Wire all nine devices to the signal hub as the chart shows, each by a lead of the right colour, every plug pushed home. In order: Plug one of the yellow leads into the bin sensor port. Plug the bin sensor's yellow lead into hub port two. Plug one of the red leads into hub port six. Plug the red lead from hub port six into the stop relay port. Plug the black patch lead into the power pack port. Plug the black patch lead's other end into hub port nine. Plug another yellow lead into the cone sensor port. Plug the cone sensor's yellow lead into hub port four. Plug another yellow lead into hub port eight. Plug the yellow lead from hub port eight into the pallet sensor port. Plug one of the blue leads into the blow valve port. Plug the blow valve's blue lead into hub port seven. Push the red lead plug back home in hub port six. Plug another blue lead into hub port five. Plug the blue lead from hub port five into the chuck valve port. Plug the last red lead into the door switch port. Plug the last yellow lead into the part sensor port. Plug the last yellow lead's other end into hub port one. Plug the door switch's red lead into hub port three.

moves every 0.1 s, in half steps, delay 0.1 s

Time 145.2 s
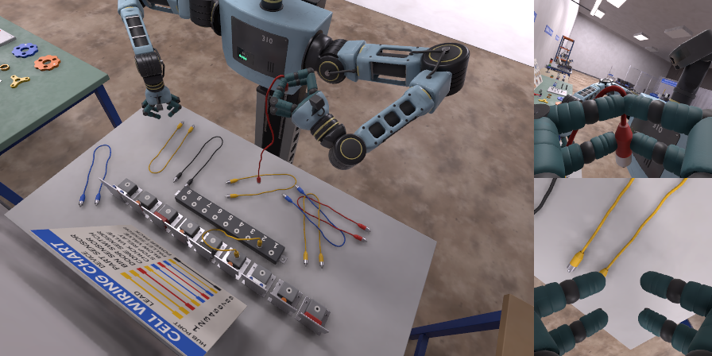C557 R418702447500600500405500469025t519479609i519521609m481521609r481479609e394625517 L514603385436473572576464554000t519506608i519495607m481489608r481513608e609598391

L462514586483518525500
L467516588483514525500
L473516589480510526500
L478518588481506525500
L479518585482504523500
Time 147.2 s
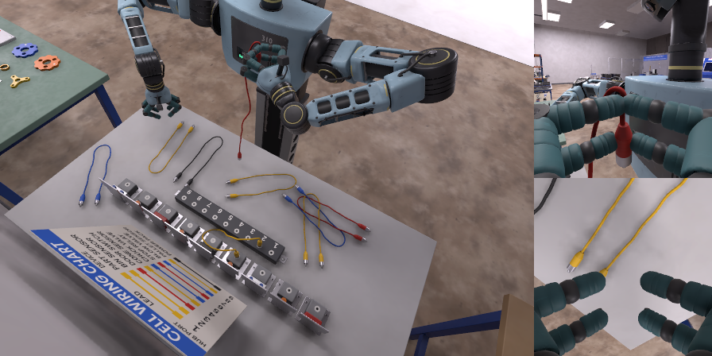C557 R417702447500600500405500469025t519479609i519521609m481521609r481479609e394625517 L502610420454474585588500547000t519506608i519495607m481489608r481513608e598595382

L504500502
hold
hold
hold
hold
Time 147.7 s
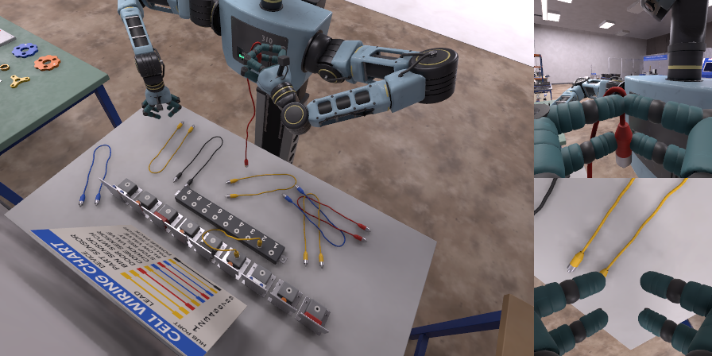C557 R418702447500600500405500469025t519479609i519521609m481521609r481479609e394625517 L502610420454474585588500547000t519506608i519495607m481489608r481513608e598595382

hold
hold
L502504501
L501512498502502501500
L500522496
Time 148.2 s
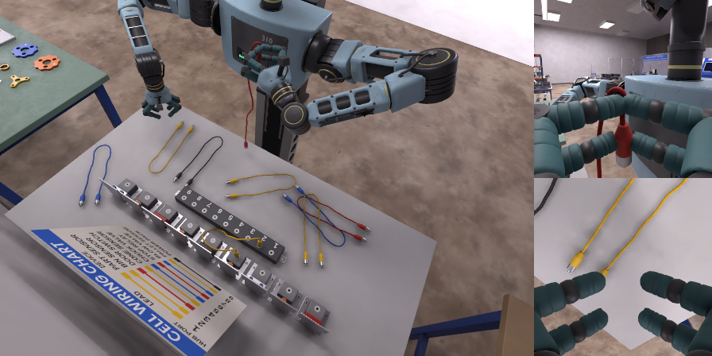C557 R418702447500600500405500469025t519479609i519521609m481521609r481479609e394625517 L502610420454474585588500547000t519506608i519495607m481489608r481513608e598595382

L499532493
L496544490500500500500
L493556486499498497500
L492568477500494496500
L490578467502486490500
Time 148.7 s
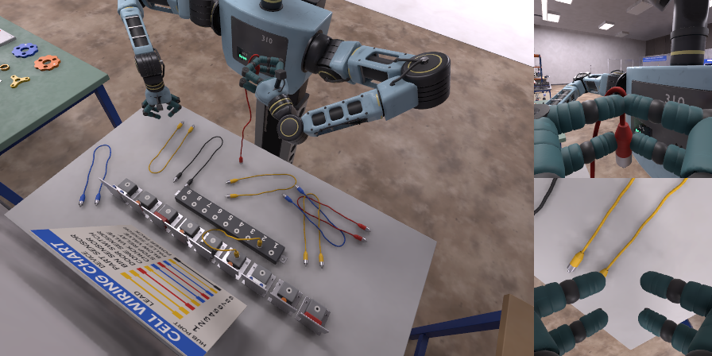C557 R418702447500600500405500469025t519479609i519521609m481521609r481479609e394625517 L501618418455474585588500547000t519506608i519495607m481489608r481513608e594596379

L492582453505472483500
L493582440507458473500
L495578430511446468500
L496572427513440464500
L497570425515438465500
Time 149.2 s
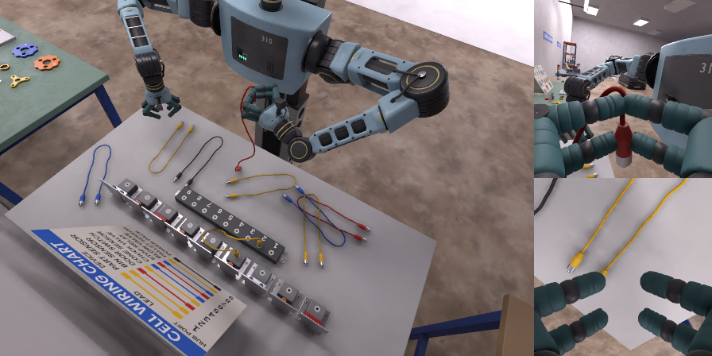C557 R418702447500600500405500469025t519479609i519521609m481521609r481479609e394625517 L499635406432478570573485566000t519506608i519495607m481489608r481513608e596602378

L497566425517438464500
L495564424521438465500
L494564422523438466500
L494564422527438468500
L495566420528438469500
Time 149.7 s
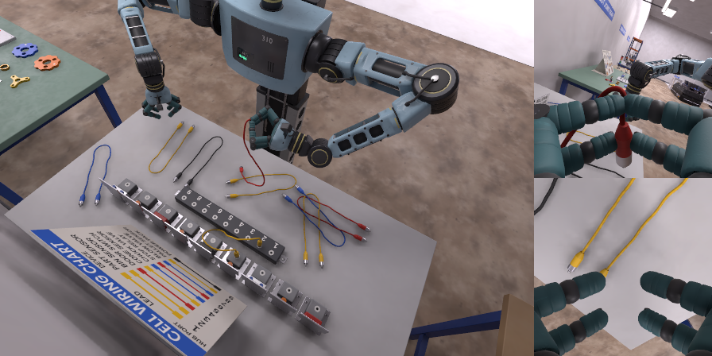C557 R418702447500600500405500469025t519479609i519521609m481521609r481479609e394625517 L497648389406490532534461586000t519506608i519495607m481489608r481513608e607607385

L495570420532440470500
L495572420536442472500
L495574420539444475500
L492574421540448478500
L491572429538456481500
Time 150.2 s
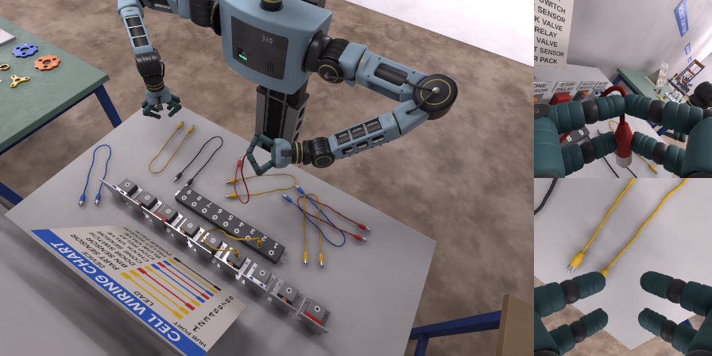C557 R418702447500600500405500469025t519479609i519521609m481521609r481479609e394625517 L495663372400506492490439579000t519506609i519495607m481489608r481513608e612616388

L490566437534462486500
L490560446525468491500
L490554452518474494500
L490550457509476495500
L488546460500476494500
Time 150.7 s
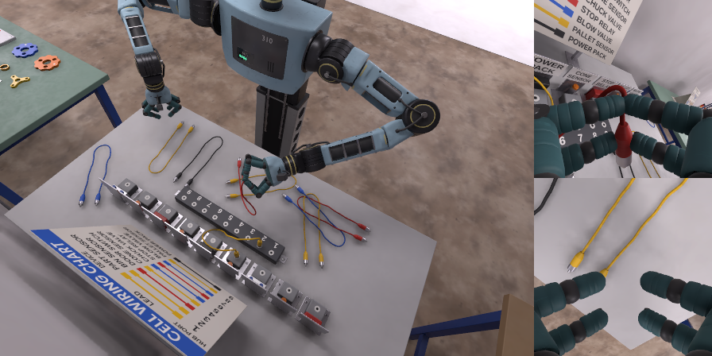C557 R418702447500600500405500469025t519479609i519521609m481521609r481479609e394625517 L493676359406517471468427560000t519506608i519495607m481489608r481513608e614638393

L488544462487474490500
L487544464475470487500
L485542470462468482500
L483540478454468476500
L480540485446468473500
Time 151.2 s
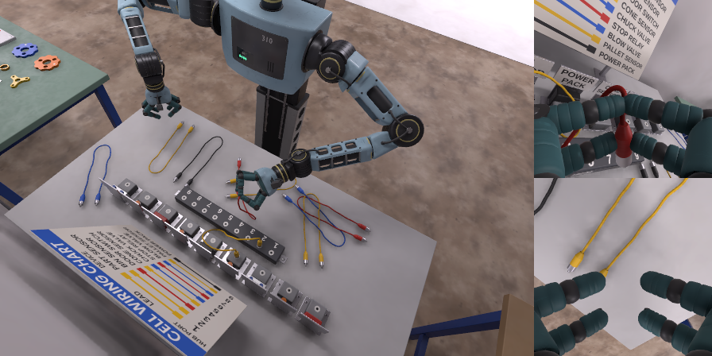C557 R418702447500600500405500469025t519479609i519521609m481521609r481479609e394625517 L490685351414517451452438562000t519506608i519495607m481489608r481513608e609649391

L478540491443466470500
L476544496442464469500
L471548503442464467500
L464554509444464468500
L457560514450464470500
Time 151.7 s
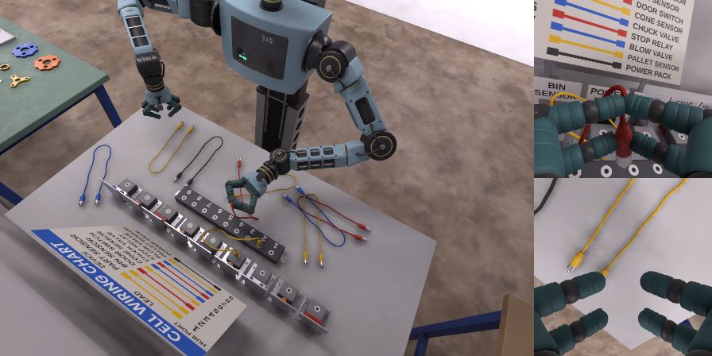C557 R418702447500600500405500469025t519479609i519521609m481521609r481479609e394625517 L485694348432509427428476565000t519506608i519495607m481489608r481513608e598666393

L445564516462472477500
L435562514474480485500
L436550512
L446536510
L461522510
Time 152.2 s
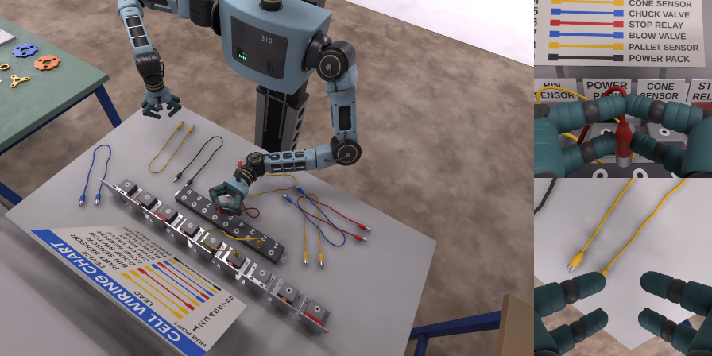C557 R417702447500600500405500469025t519479609i519521609m481521609r481479609e394625517 L474705350445500416416499555000t519506608i519495607m481489608r481513608e578681399

L475514507
L488508503
hold
hold
hold
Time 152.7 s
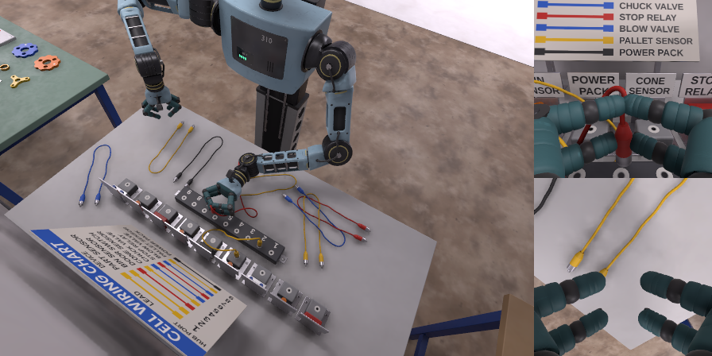C557 R417702447500600500405500469025t519479609i519521609m481521609r481479609e394625517 L469708351445500416416500555000t519506608i519495607m481489608r481513608e572684401

L502498501
hold
hold
hold
hold
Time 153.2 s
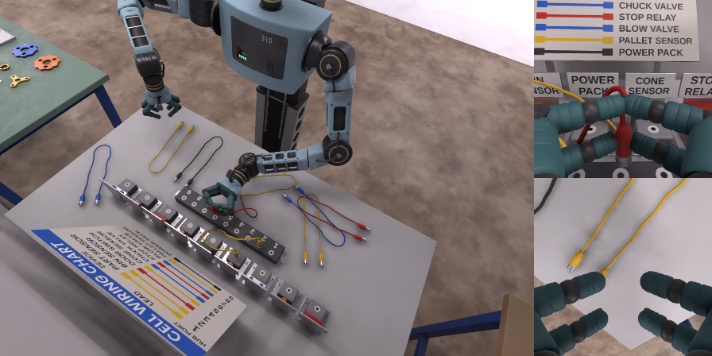C557 R417702447500600500405500469025t519479609i519521609m481521609r481479609e394625517 L469708351445500416416500555000t519506608i519495607m481489608r481513608e572684401

L503498499
hold
hold
hold
hold
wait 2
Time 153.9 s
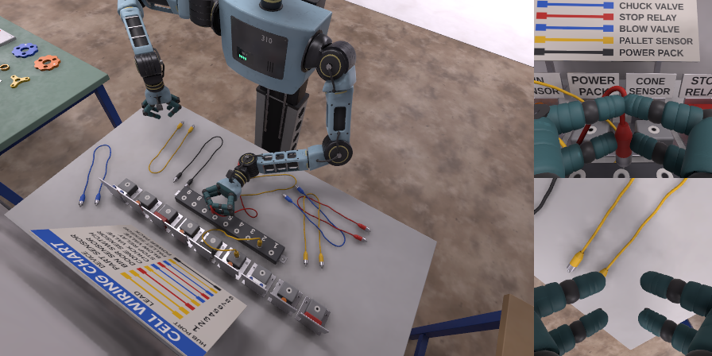C557 R417702447500600500405500469025t519479609i519521609m481521609r481479609e394625517 L469708351445500416416500555000t519506608i519495607m481489608r481513608e572684401

L502500501
L502504501
L503506499499500497500
L503510499
L503510499497498497500
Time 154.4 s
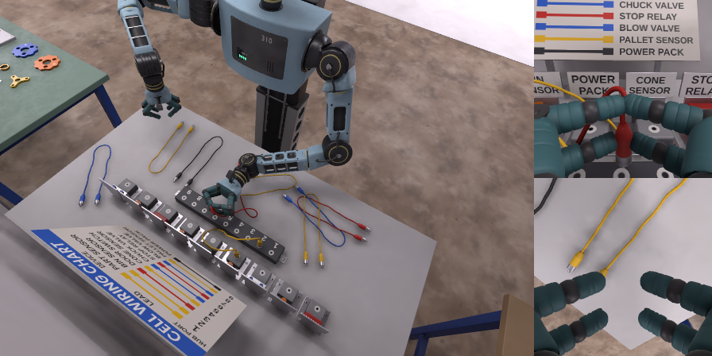C557 R417702447500600500405500469025t519479609i519521609m481521609r481479609e394625517 L469708351445500416416500555000t519506608i519495607m481489608r481513608e572684401

L503512499
L503512499499498497500
L503512499499500497500
L503512499
L503512499
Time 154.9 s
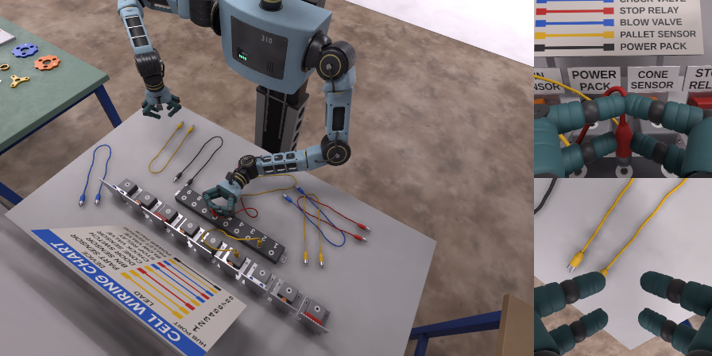C557 R417702447500600500405500469025t519479609i519521609m481521609r481479609e394625517 L469711350446500416416502554000t519506608i519495607m481489608r481513608e571684401

L502512501
L502512501
L504514502
L504516502r500485488
L504518502
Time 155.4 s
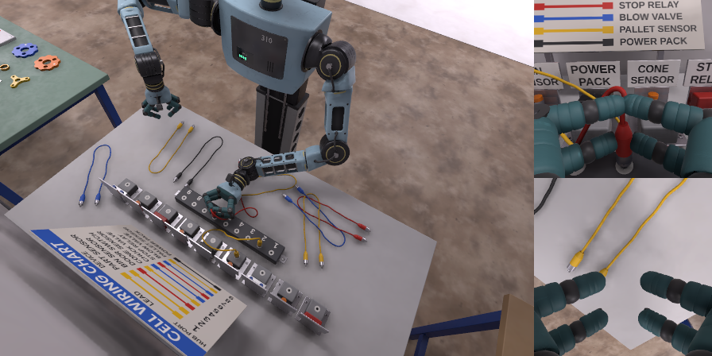C557 R417702447500600500405500469025t519479609i519521609m481521609r481479609e394625517 L469713350446500416416503554000t519506608i519495607m481489608r481513608e570685401

L504520502m500515488
L504522502
hold
L504514500
L504510500
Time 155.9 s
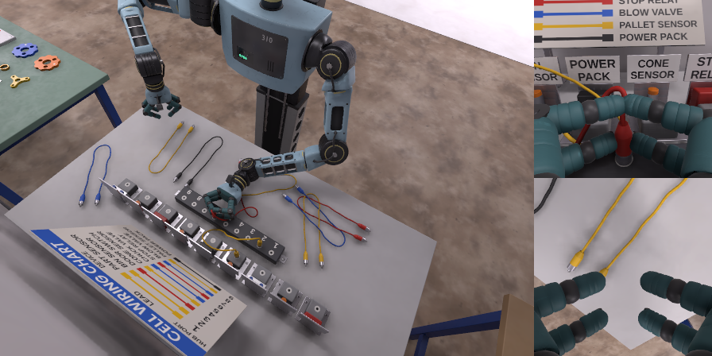C557 R418702448500600500405500469025t519479609i519521609m481521609r481479609e394625517 L469715351446500416416503554000t519506608i519495607m481489608r481513608e569685402

L504504500
hold
hold
hold
hold
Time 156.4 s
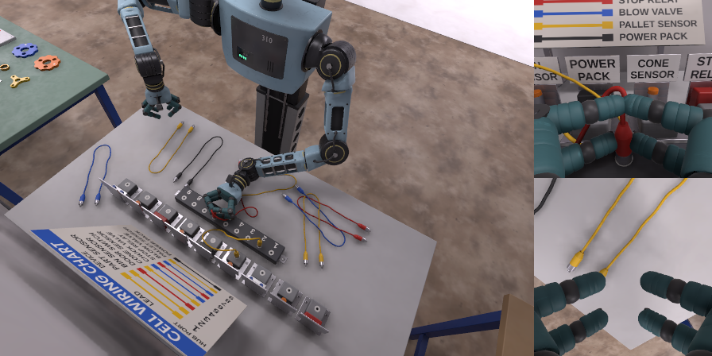C557 R417702447500600500405500469025t519479609i519521609m481521609r481479609e394625517 L469715351446500416416503554000t519506608i519495607m481489608r481513608e570685402

hold
hold
hold
L503502499t500491492i500512490m500514489r500486489
L503500499t500499496i500503495m500507494r500492494
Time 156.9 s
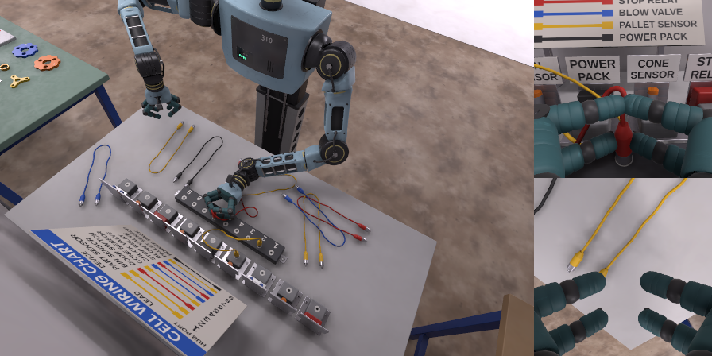C557 R417702447500600500405500469025t519479609i519521609m481521609r481479609e394625517 L469715351446500416416503554000t519506608i519495607m481489608r481513608e570685402

Lt500509500i500491501m500496500r500503500
Lt500513501i500485502m500491501r500508501
L504500500t500514502i500483503m500490501r500508501
L504498502t500508501r500507501
L505498504i500495501m500497501r500503501
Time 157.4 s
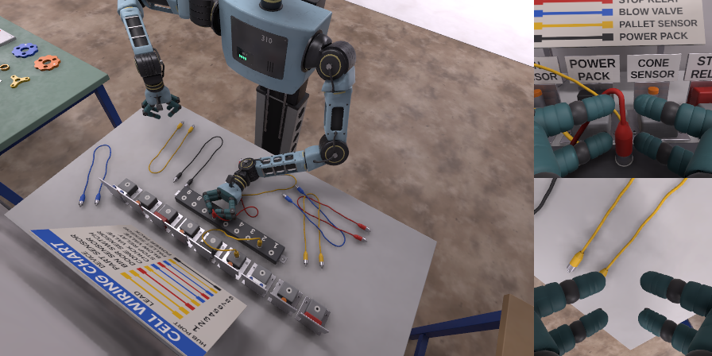C557 R417702447500600500405500469025t519479609i519521609m481521609r481479609e394625517 L469715351446500416416503554018t519518609i519483608m481482608r481518608e570685402

L506498507i500498501
L512498514
L520496526
L537490552500504500500r500499500
L551476576500510500500i500501500
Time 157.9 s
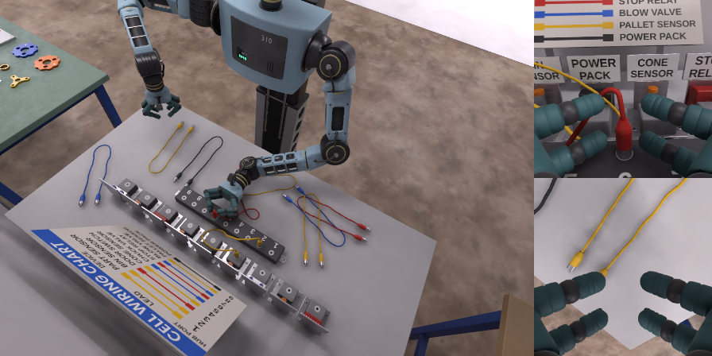C557 R417702447500600500405500469025t519479609i519521609m481521609r481479609e394625517 L471715353446500416416503554026t519521609i519479609m481479609r481521609e571685402

L557450587503526503500
L553422581508540508500t500505501i500496501m500495501r500505501
L545404558521538517500t500516511i500482512m500482512r500518512
L537398531538530529500t500516513i500485512m500485512r500515512
L534412501552516537500i500489510m500489510r500511510
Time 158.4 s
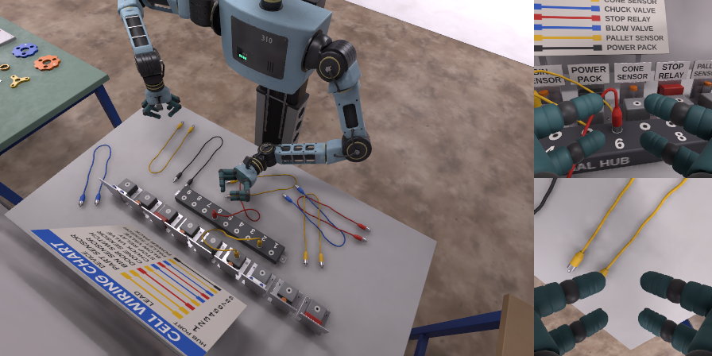C557 R418702447500600500405500469025t519479609i519521609m481521609r481479609e394625517 L480705367432503426426497568035t519526612i519475612m481474612r481525612e589678401

L535432478559506540500t500506506i500492506m500493506r500507506
L543456460564498540500
L549474447564494538500i500497502m500497502
L553488442568490535500t500501500
L552498444568488533500r500501500
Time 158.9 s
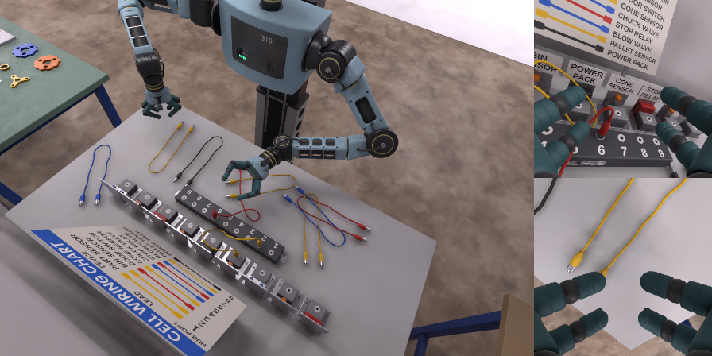C557 R417702447500600500405500469025t519479609i519521609m481521609r481479609e394625517 L488692363427513433436453561063t519540624i519460623m481460624r481539623e602664396

L550506447569484531500
L546508452568480529500
L543510460567476526500
L540510467569474522500
L539510475568472520500
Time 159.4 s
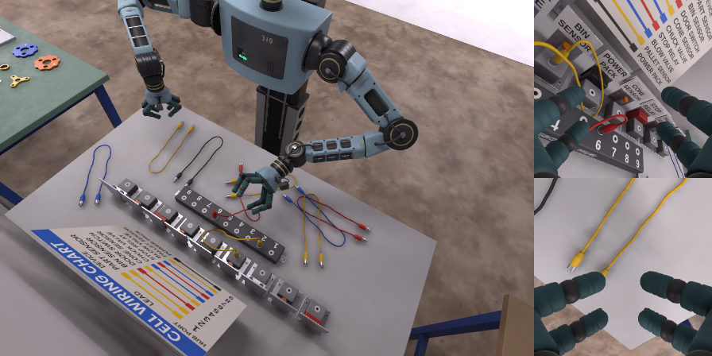C557 R418702447500600500405500469025t519479609i519521609m481521609r481479609e394625517 L497694352429529435446419523064t519540624i519460623m481460624r481540623e608653393

L536508482568470520500
L533506490567466517500
L532506496565464516500
L530506500564460514500
R504500502 L529506504563458511500
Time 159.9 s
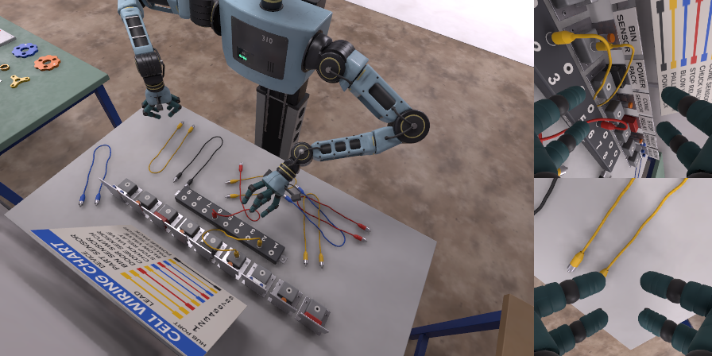C557 R418702447500600500405500469025t519479609i519521609m481521609r481479609e394625517 L504696348437550440459413472064t519540623i519460623m481460624r481540623e611644391

R510502498 L527504507561456509500
R521506491500498500500 L526502511560454508500t500495495i500508492m500508492r500492492
R543514479501496503500e482488440 L527502514558452507500t500486487i500513487m500513487r500486487e496496494
R566522467500492504500e477486401 L526502515557448504500i500512488m500512488e494496489
R589530455498490510500 L526500515555446504500t500490491i500509491m500509491r500491491e489504489
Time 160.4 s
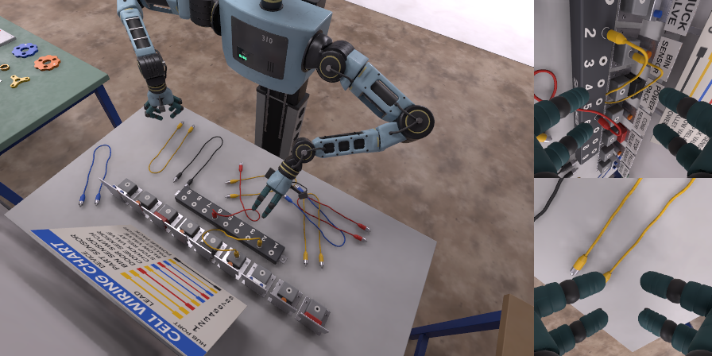C557 R420703446500600500405500469025t519479609i519521609m481521609r481479609e393625513 L510697349451570448480433429051t519534619i519467618m481467618r481534618e611641389

R606538445493488512500 L523498516554444501500t500492496i500508496m500508496r500492496e488514488
R617540439486490512500 L523496518552442500500t500497499i500505498m500505498r500495498
R624540437480494507500 L522494520550442499500t500498499m500502499r500498499
R629536435477502499500 L522494520549440497500t500498499i500503498m500504498r500497498
R634534435477510493500 L520492519547438496500t500493496i500508495m500509495r500491495
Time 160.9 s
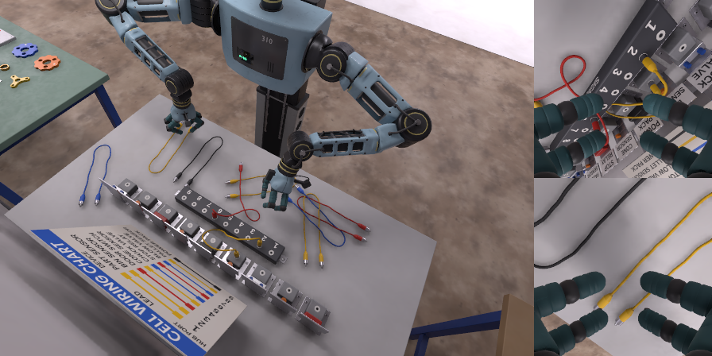C557 R440710435491600495408490463025t519479609i519521609m481521609r481479609e391625483 L515698352467586461515464408029t519523610i519478610m481477610r481522610e608642387

R634530435485520489500 L518490519544436493500t500498498i500503498m500504498r500496498
R634530435495528487500 L518490519543436490500t500501501i500499501m500499501r500501501
R636528436504536486500 L518490519541434489500t500503502
R636526436513538486500e596556391 L519490517539434486500
R632524440516538487500 L520488515537434485500
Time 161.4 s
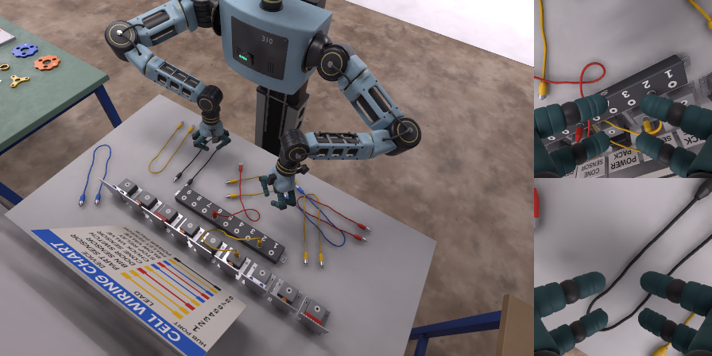C557 R466717421495599489403492476025t519479609i519521609m481521609r481479609e403637456 L520696356484597479554491416024t519521609i519480608m481481608r481519608e603649384

R623522445515534489500 L519486512533438484500
R598516459512526492500 L520488509526448485500
R569512470 L520490504520460489500
R539506484 L514494502512476492500
L508496501506488496500
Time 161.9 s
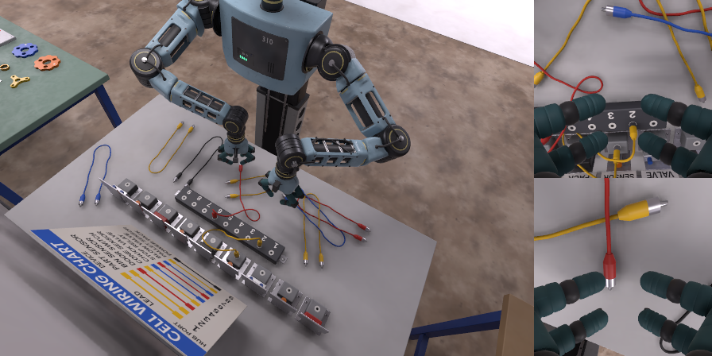C557 R488722410499600500400499497025t519479609i519521609m481521609r481479609e421645440 L524694358498600497582500443025t519521609i519479609m481479609r481521609e597653382

hold
hold
hold
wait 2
R497500503 L498498506
hold
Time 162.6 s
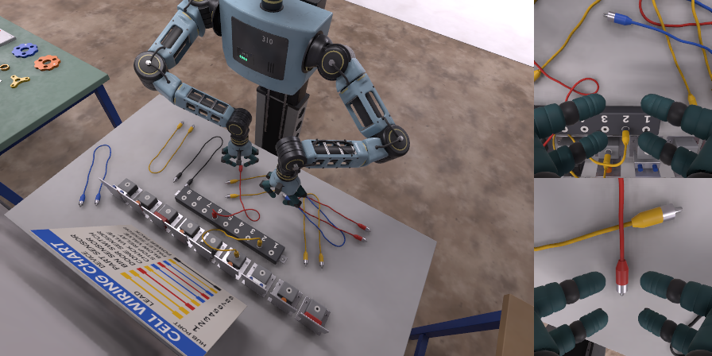C557 R491722409500600500400500498025t519479609i519521609m481521609r481479609e423646439 L525694358500600500585500447025t519521609i519479609m481479609r481521609e597653381

hold
hold
hold
R500510494500502500500 L499500502
R502524486
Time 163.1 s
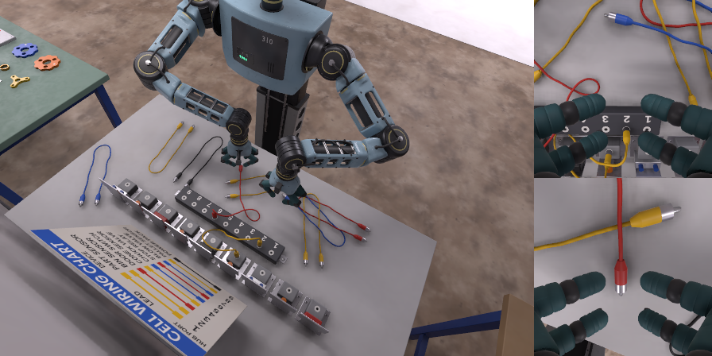C557 R490722409500600500400500498025t519479609i519521609m481521609r481479609e423646439 L525694359500600500585500447025t519521609i519479609m481479609r481521609e597653381

R502542479
R501554481500502500500
R499552487
R500544494
R498532499
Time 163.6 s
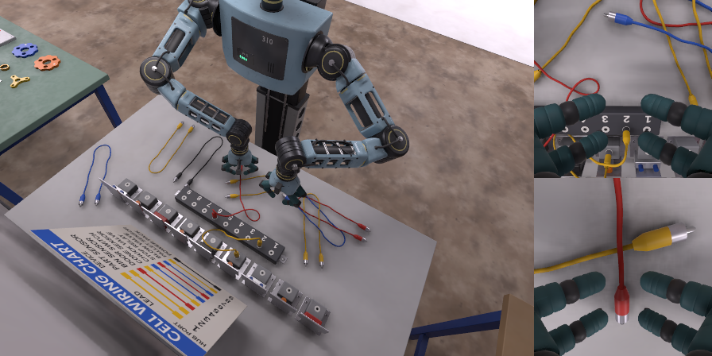C557 R491731405500600501400500499025t519479609i519521609m481521609r481479609e426650439 L525694358500600500585500447025t519521609i519479609m481479609r481521609e596653381

R499522502t500505500i500495500m500495500r500505500
R499514502
Rt500505500i500495500m500495500r500505500
R499504502t500505500i500495500m500495500r500505500
Rt500505500i500495500m500495500r500505500
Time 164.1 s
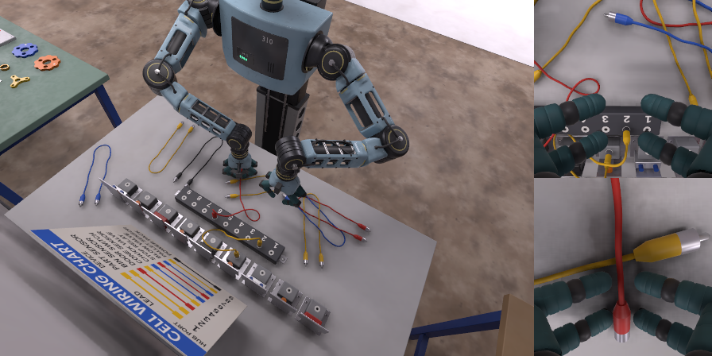C557 R491735405500600500400500499015t519485609i519516609m481516609r481484609e428652439 L525694358500600500585500447025t519521609i519479609m481479609r481521609e596653381

R499502502t500505500i500495500m500495500r500505500
R499504502t500505500i500495500m500501500r500499500
Rt500505500i500495500m500501500r500499500
R499506502t500505500i500495500
Rt500505500i500495500
